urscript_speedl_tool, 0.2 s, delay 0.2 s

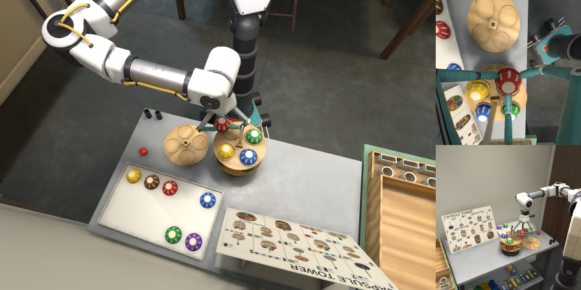R 5 738 403, 0 100 0, 77 0 64, 49, tips 0 -30 169, 27 16 170, -27 15 170. Base. Camera 879, -1 91 41, 100 1 0

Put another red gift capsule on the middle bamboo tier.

speedl(in_tool([-0.018, 0.023, 0.000, -0.01, 0.01, 0.33]), a=5)
rq_move(206)
set_thumb([0.000, 0.000, 0.000])
set_index([0.000, 0.000, 0.000])
set_middle([0.000, 0.000, 0.000])
set_base([0.000, 0.000, 0.00])
